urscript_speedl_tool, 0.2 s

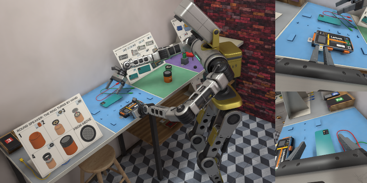R -324 1039 1711, -59 58 -57, -69 1 72, 110. L -182 1083 1474, -59 52 62, 72 0 69, 17. Base. Camera 1125, -7 53 84, 99 13 0

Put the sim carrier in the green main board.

speedl(in_tool([0.000, 0.000, 0.000, 0.00, 0.00, 0.00]), a=5) # right
rq_move(0) # right
speedl(in_tool([0.009, 0.000, 0.016, 0.00, 0.00, 0.00]), a=5) # left
rq_move(227) # left
set_base([0.000, 0.000, 0.00])
